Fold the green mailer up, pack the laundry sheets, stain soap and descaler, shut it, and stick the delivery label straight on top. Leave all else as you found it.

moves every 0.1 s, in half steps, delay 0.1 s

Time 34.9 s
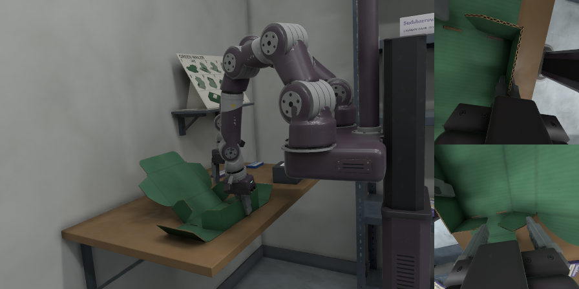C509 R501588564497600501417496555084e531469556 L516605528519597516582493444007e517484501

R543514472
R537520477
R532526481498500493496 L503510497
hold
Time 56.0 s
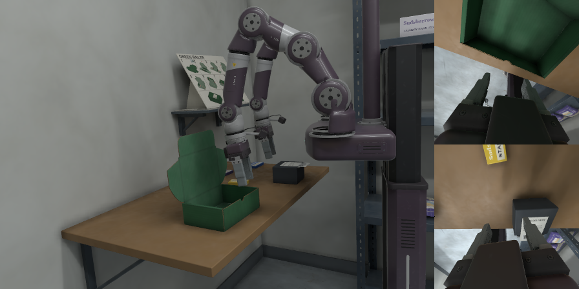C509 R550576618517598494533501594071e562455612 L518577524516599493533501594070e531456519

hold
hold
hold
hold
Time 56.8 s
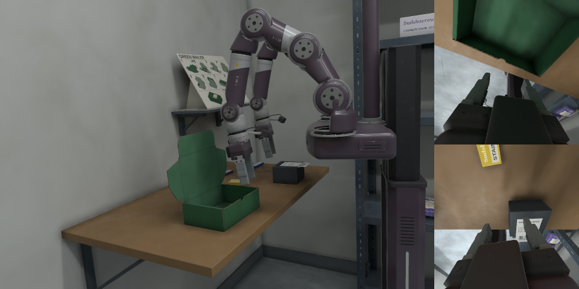C509 R550576620517598494532500595071e562455615 L519578525516599494532501595070e532456522

R477504461499492508524
R453510425498484518500
R443510407499482523500
R441510411498482525500
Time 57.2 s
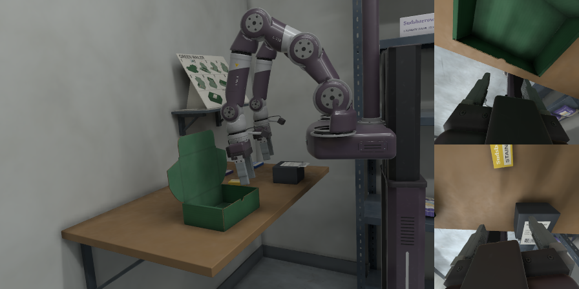C509 R545577612512599494527502596094e560455610 L519578525516599494532501595070e532456522

R440508427496482524500
R436508453496480524500
R429504487496480524500
R425502515496482524500
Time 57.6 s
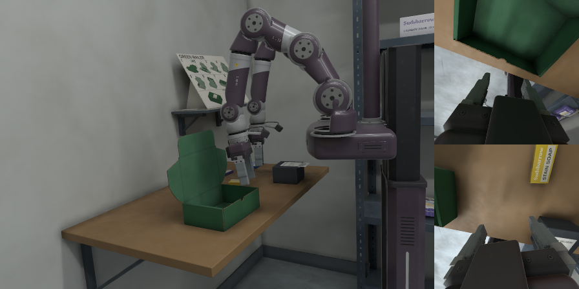C509 R535579598499600494515506599094e557457600 L519578525516599494532500595070e532456522

R422498543497482522500
R421498564499482523500
R427500579498482525500
R436504584498482525500
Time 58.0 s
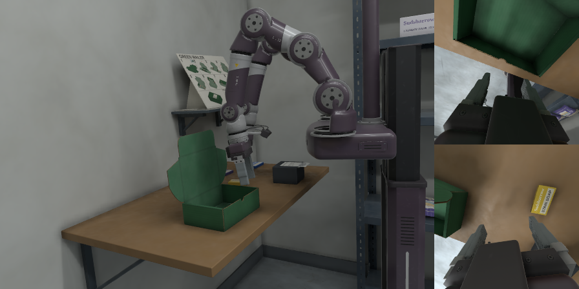C509 R517580604483598490498510600094e556462605 L519578525516599494532500595070e532456522

R451508589498482525500
R464512595499482523500
R477516600499482523500
R485518602499482523500
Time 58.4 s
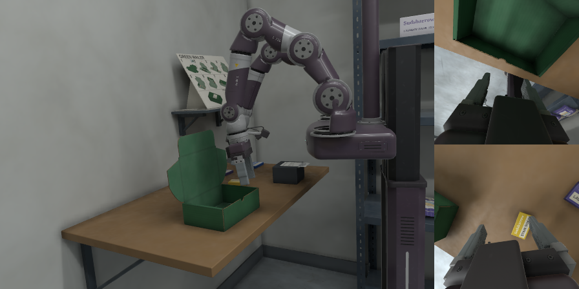C509 R505582622469594485483510598094e558470618 L519578525516599494532500595070e532456521

R490520604499482523500e515552575
R493520603499484523500e511552575
R492520605499484523500e515560575 Le501502498
R492520605499484523500e518568573 Le498502499
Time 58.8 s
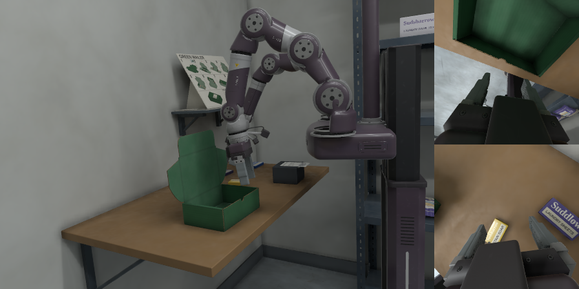C509 R502586640459589479470509595094e561481632 L519578525516599494532500595070e533456521

R492520605501482523500
R490520604501484523500
R492520605499484523500
R493520597499484523500
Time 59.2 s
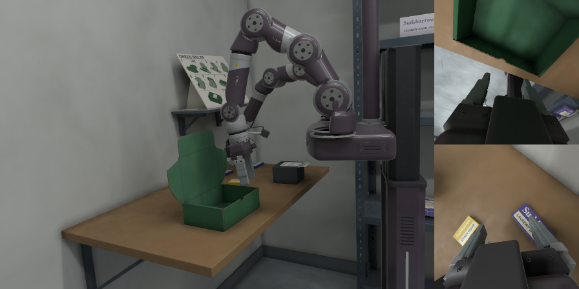C509 R499591665448580471456504590094e564496647 L519578525516599494532500595070e533456521

R499512561
R502504524502498507500
R501496503
hold
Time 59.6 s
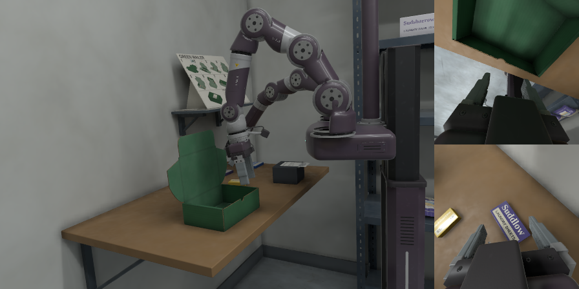C509 R498594678443575465449500586094e566509655 L519578526516599494532501595070e533456521

R501498498
hold
R501498498
hold
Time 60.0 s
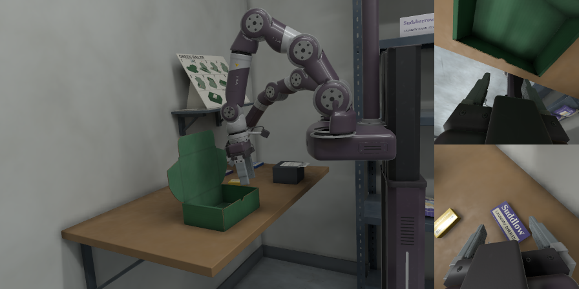C509 R498594678443574466449500586094e566509655 L519578525516599494532500595070e533456521

hold
R490524492500498500500
R479550489
R479554489498498499500
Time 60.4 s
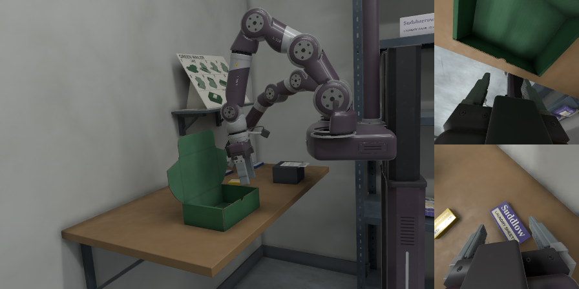C509 R497597677443575465448500586094e566511655 L519578525516599494532500595070e533456521

R486536491
R494518494
hold
hold
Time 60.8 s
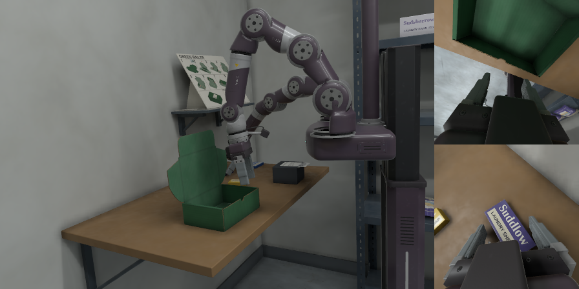C509 R494604676443574464448501585094e563521654 L519578525516599494532500595070e533456521

R503496499502500501460
R500498500502500501460
R501498498500500500460
hold
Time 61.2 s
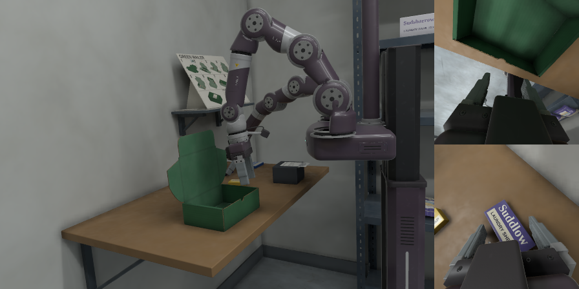C509 R494604676443574465448500585094e563520654 L519578525516599494532500595070e533456521

hold
hold
R503498499500500500460
R503498499500500500490
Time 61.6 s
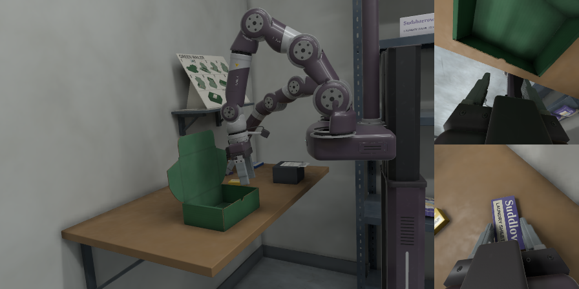C509 R494604676443574465448501585057e563521654 L519578525516599494532500595070e533456521

R501498498500500500490
R501498498500500500490
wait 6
R501496498
hold
hold
R515458501
R527422501501502498500
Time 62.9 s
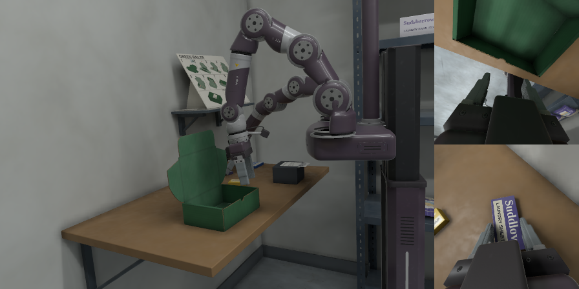C509 R494604676443574464448501585057e563521654 L519578525516599494532500595070e533456521

R529414482502506494500
R523436451500508487500
R514458420499512483500
R510472400501514479500
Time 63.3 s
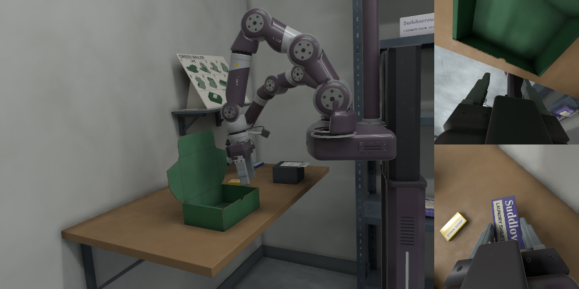C509 R499589671445578469453502588057e565501652 L519578525516599494532501595070e533456521

R512478390501516477500
R512478388501516477500
R512480388501518477500
R512480390501518477500
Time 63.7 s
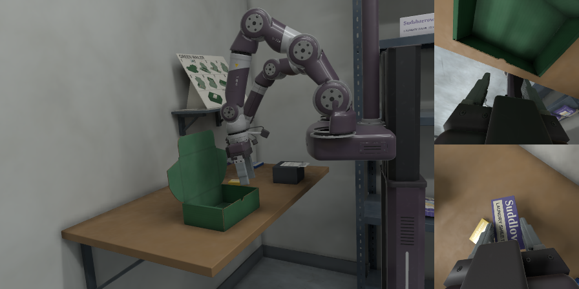C509 R501585649454586477465507593057e563485638 L519578525516599494532501595070e533456521

R511480392501518477500
R514480391501516477500
R519482393501516477500
R527484395501518477500e475452435 Le500498500
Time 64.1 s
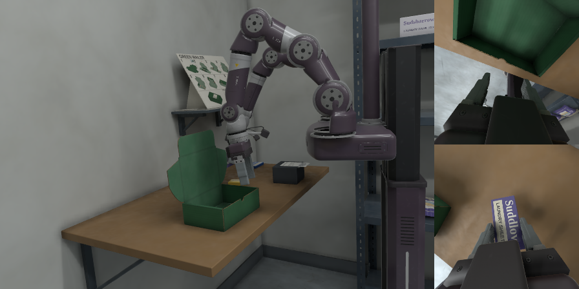C509 R504581627465592484479509597057e561473622 L519578525516599494532500595070e533456521

R539486401501518477500
R554490408501518477500
R568494415501518477500
R580496419501520477500
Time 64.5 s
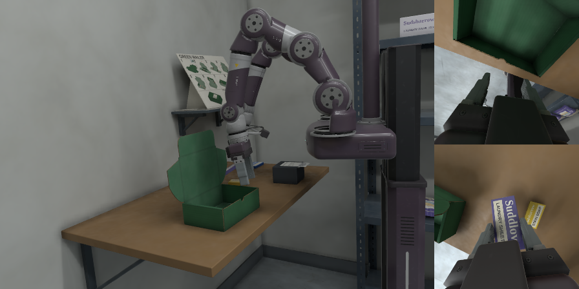C509 R513579608478597489494510599057e558464609 L519578525516599494532500595070e533456522

R584496438501520477500
R584496458502520475500
R577494492500518475500
R573492522500520475500
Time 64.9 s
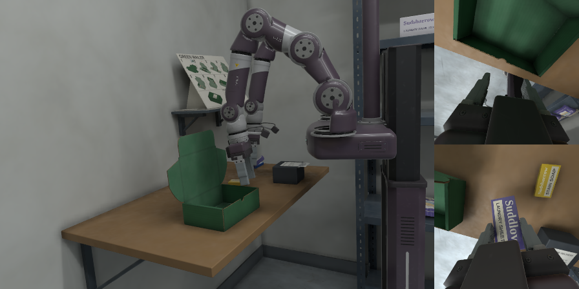C509 R530579597493600493510508599057e558458600 L519578525516599494532500595070e533456522

R568488556501520477500
R566488579504520476500
R564486593504520476500
R560488592504518476500
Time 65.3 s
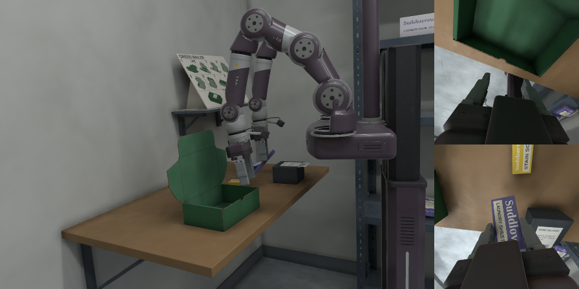C509 R543577609508599494525504597057e561455606 L519578525516599494532500595070e533456521

R537492559503512484500
R516496522
hold
hold
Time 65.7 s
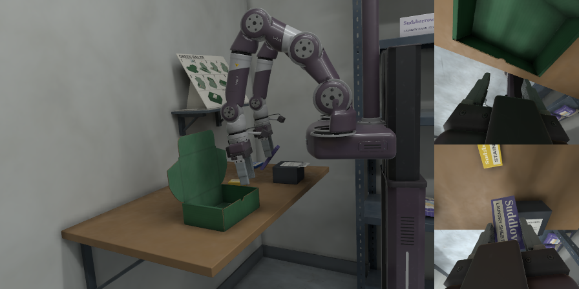C509 R549576620517598494532500595057e563455614 L519578525516599494532500595070e533456521

R477500463506502513500 L486498455
R451502425511506523500 L468498413
R440498402517508525500 L459500389
R441494398518508521500 L458500387
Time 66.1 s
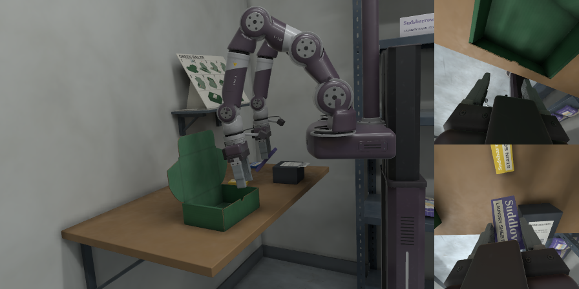C509 R543576610507600500535498594057e562454608 L515578514516599495532500595070e531456515

R443494401518508521500 L459498389
R444496403518506521500 L462496399
R443496405516506522500 L477496435
R441496404517506525500
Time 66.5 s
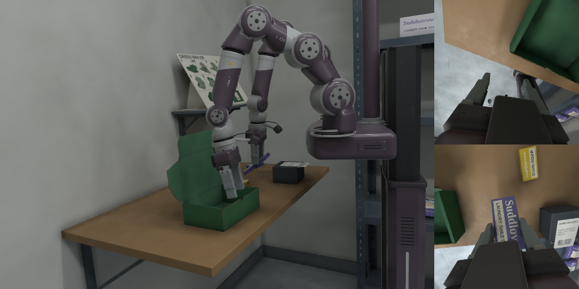C509 R530575589493599514540490591057e562455589 L507578493517599496532499595070e528458501

R443498407516506528500 L501498498497500501500
R441500406515504530500
R439502406512504534500 L502498501
R439504406511506535500
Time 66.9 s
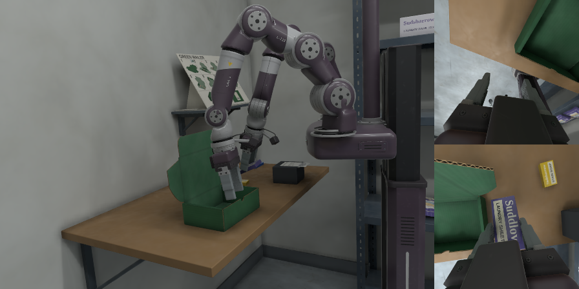C509 R518575569475593526546488588057e563461572 L506578492516599495532500595070e527459499

R438504408512506540500
R438508408512506540500e498564425
R445520420506504538500e493568432
R457536439504502533500
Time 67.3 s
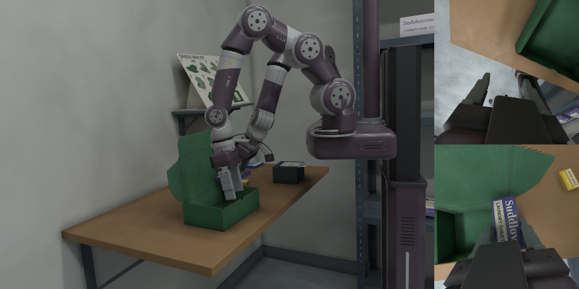C509 R506577550454582535553494584057e564473557 L506578492516599494532500595070e527459499

R476558465503500522500
R491574484501500511500
R499582497
R501580503
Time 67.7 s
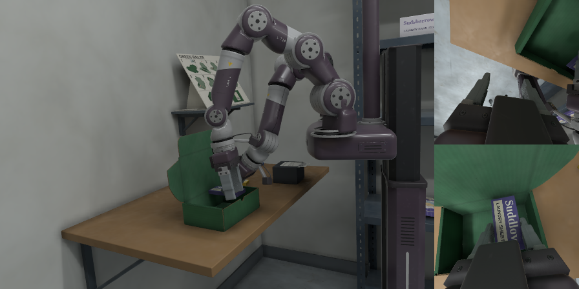C509 R501590542444575537555500584057e562488548 L506578492516599494532500595070e528459499

R503566503 L502498501
R503546503499500502513
R503524503
hold
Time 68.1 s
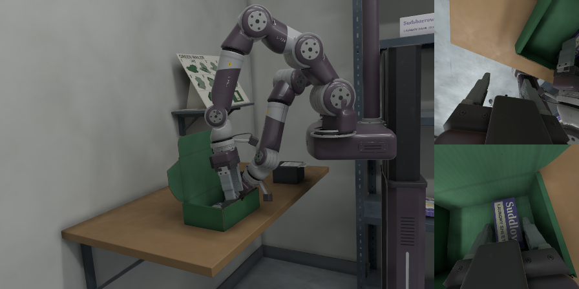C509 R501602542444574536555501584070e560500546 L506578492516599495532500595070e528459499

hold
hold
hold
R503456503
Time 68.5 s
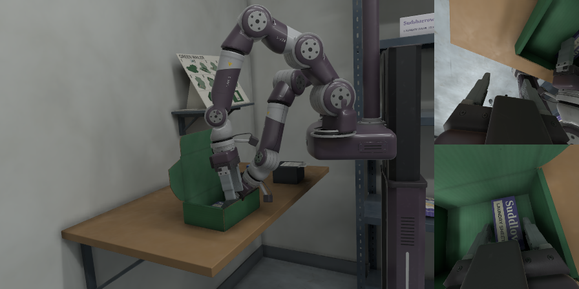C509 R501602542444575536555501584070e559501546 L506578492516599495532500595070e528459499

R503414503501500498500
R508396503497498489500
R516412508495498477500 L506498508
R530440529491498465500 L517498544
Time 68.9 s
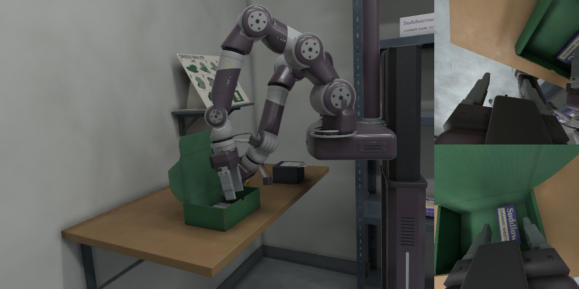C509 R502587543448578534553499584070e561488549 L506578492516599495532500595070e528459499

R545466553487498458500 L529498584
R558486572484496454500 L538496606
R565494583482496454500 L541496611
R566498587480496458500 L542498607
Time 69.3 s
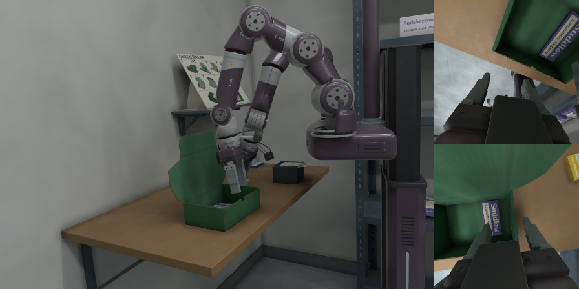C509 R511581554472593525549492587070e561473559 L512577508516599494532501595070e529457508

R565498589482494460500 L538498599
R564496591482494465500 L525498563503498499500
R564494591483496469500 L513498525
R562492592486496474500
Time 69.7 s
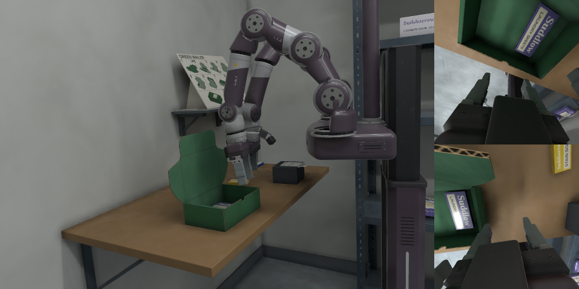C509 R524581573496599512543491590070e557464575 L517577524516598493532501595070e533456521

R559490594487494477500
R560488598487494481500
R559488600488494485500
R559486600489494490500
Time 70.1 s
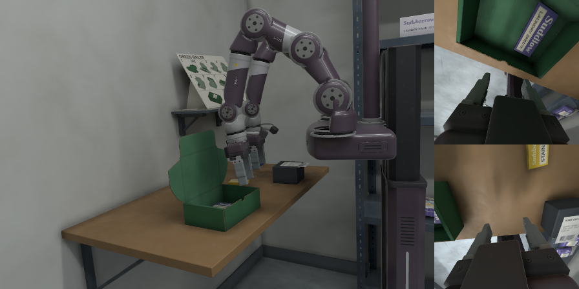C509 R534580590509599504539493592070e557460591 L517577524516598494531500595070e533456521

R559484602490494492500
R558482604489492494500
R554484596491492495500
R535488560
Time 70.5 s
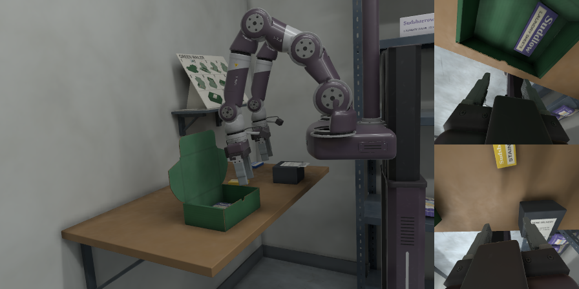C509 R546576613515599494533500594070e562457608 L517577525517598494531500595070e533456521

R515494524
hold
L501500498
hold
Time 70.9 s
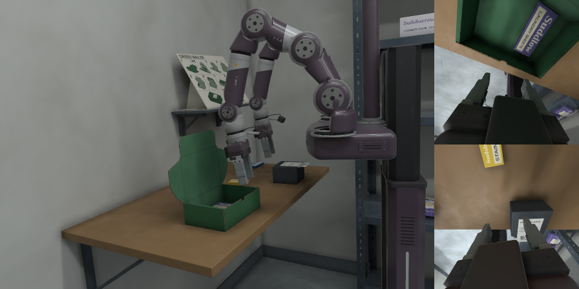C509 R549576619516598494532500595070e565456613 L517577525516598494531500595070e533456521

hold
R503500503
hold
hold
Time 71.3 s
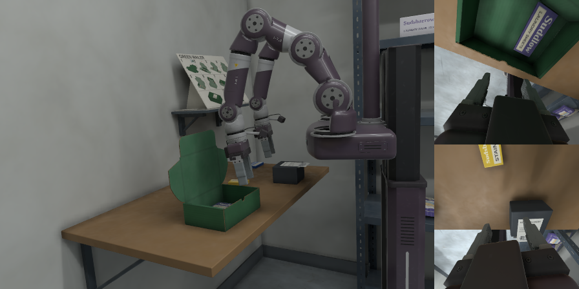C509 R549576619517598494532500595070e565456613 L517578525516598494532500595070e533456521

hold
B504498500
B516494501
B531489502
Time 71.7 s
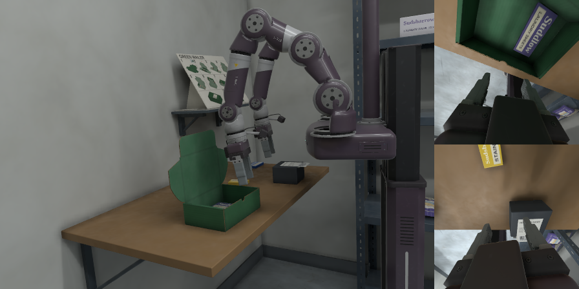C509 R548575620516599495532500595070e564456614 L517577525516599495531500595070e532456521

R494502506 B541486503
B541486503
B533489502
B518494501
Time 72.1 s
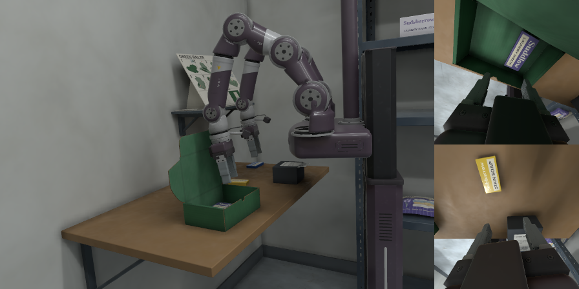C509 R533576630517598494531500595070e552456623 L503578536517598494531500595070e520456530

hold
hold
hold
hold
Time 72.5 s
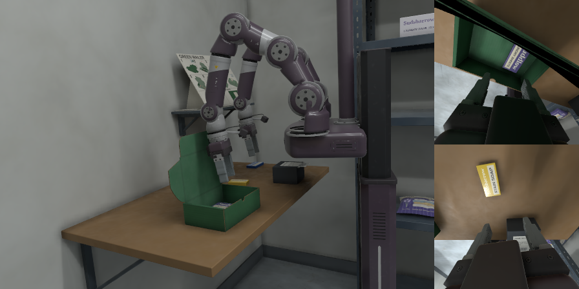C509 R533575631516599495531500595070e548455625 L502577536516599495531500595070e517456532

hold
hold
hold
hold
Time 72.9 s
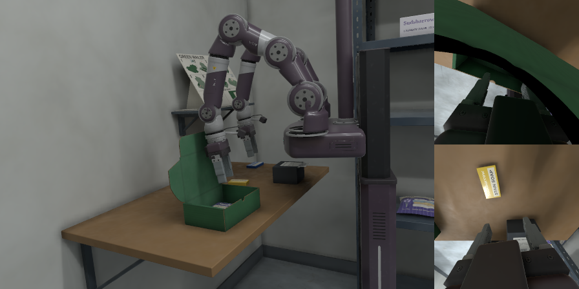C509 R531576632517598494531500595070e548456626 L501578537517598494531500595070e516456533

hold
hold
R475524498503502505506
R453550495504504512500
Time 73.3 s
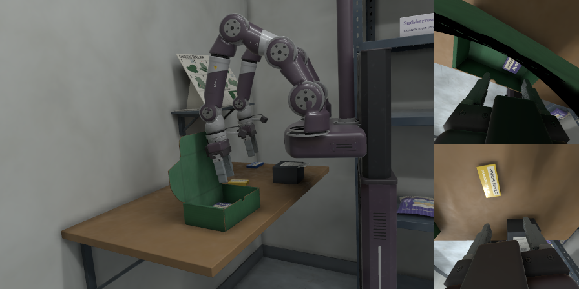C509 R532576631516599495531500595072e548456626 L501578536517598494531500595070e517456533

R443562494506506515500
R443562494507506517500
R441562495507506517500
R447556495505506516500
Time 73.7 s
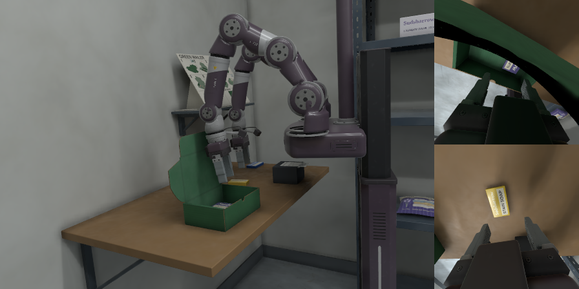C509 R519589630507600498535499594076e539465625 L501578536516598494531500595070e517456533

R465536497503504511500
R486512497502502507500
hold
R503498499
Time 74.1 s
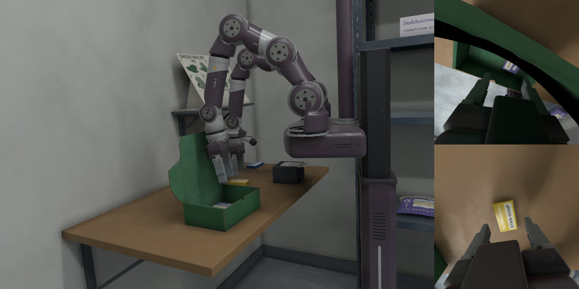C509 R513595629500600500537500593076e534472624 L501578536517598494531500595070e517456533

R502504501
R500528500500498500500
R498554499500496500500
R498556499499496502500
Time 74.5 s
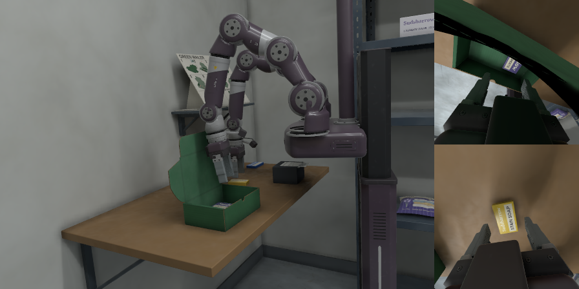C509 R513599629500600500536500593076e533474625 L501577536516598495531500595070e517456532

R500540500
R502518501
hold
hold
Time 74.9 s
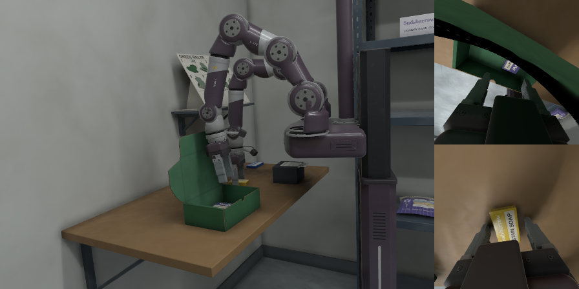C509 R512607629500600500535500594076e529482626 L501578536517598494531500595070e517456533

R501498498500500500460
R501500498500500500460
R502500501500500500460
R502498501500500500490
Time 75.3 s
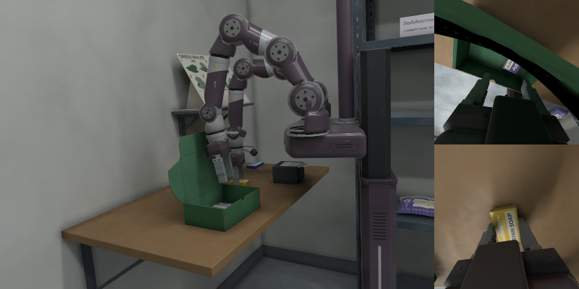C509 R512606629500600500535500594049e529482625 L501578536517598495531500595070e517456532

R503498499500500500490
R503498499500500500490
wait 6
R501498498
hold
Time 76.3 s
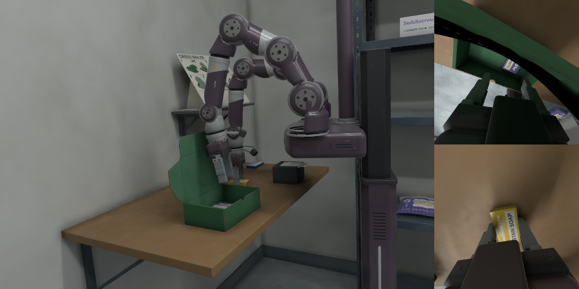C509 R513606629500600500535500594049e529482625 L501578536517598494531500595070e517456533

hold
hold
R502460501
R506424502
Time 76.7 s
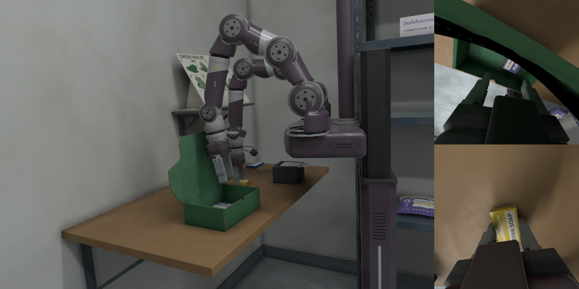C509 R513606629500600500535500594049e529482625 L501578536517598494531500595070e517456533

R518410502499498496500
R533418503497498491500
R551426505496496486500
R565432507493496483500
